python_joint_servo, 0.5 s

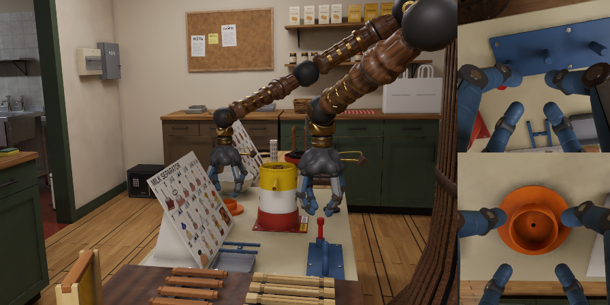R joints 9 60 -91 51 66 -71 1, 765 -6 868, 0 0 -100, 70 72 0, 96, tips 0 -58 179, 58 0 179, 0 57 179, -57 0 179. L joints 80 78 -133 127 52 -65 6, 396 364 932, -1 0 -100, -59 81 0, 46, tips 0 33 179, 33 0 179, 0 -33 179, -33 0 178. Torso joints 552. Base. Camera 382 1612 1337, 22 -96 -19, -98 -22 -3
right.servo_j([0.156, 1.042, -1.583, 0.892, 1.145, -1.239, 0.011])
right.gripper.move(0.096)
right.move_thumb(0.000, -0.058, 0.179)
right.move_index(0.058, 0.000, 0.179)
right.move_middle(0.000, 0.057, 0.179)
right.move_ring(-0.057, 0.000, 0.179)
left.servo_j([1.400, 1.370, -2.328, 2.216, 0.904, -1.141, 0.104])
left.gripper.move(0.046)
left.move_thumb(0.000, 0.033, 0.179)
left.move_index(0.033, 0.000, 0.179)
left.move_middle(0.000, -0.033, 0.179)
left.move_ring(-0.033, 0.000, 0.178)
torso.move(0.552)
base.move(0.000, 0.000, 0.000)

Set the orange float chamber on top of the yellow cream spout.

right.servo_j([0.067, 0.993, -1.543, 0.704, 1.151, -1.151, -0.091])
left.move_thumb(0.000, 0.033, 0.178)
left.move_ring(-0.032, -0.001, 0.179)
